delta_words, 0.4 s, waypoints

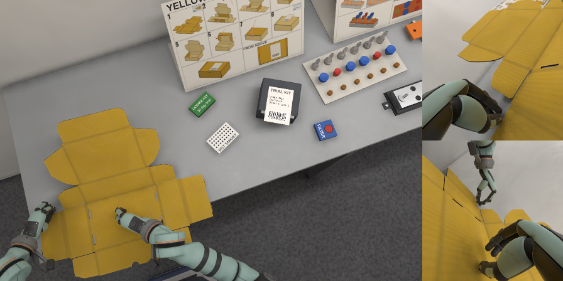R -245 1062 74, -30 90 32, -85 -40 35, 17, tips 12 26 104, 18 55 105, 3 55 105. L -474 1069 84, 3 93 38, -9 38 -92, 0, tips 11 -38 103, 18 -48 105, 4 -48 105. Base. Camera 1932, 0 96 28, 100 0 0

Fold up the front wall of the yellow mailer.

R left 1 down 3 away 2 tipaway 0 open 6t502494502i500500500m500500500 L right 1 down 2 near 3 tipaway 0 open 9t503513503i500500500m500501499 B500500500
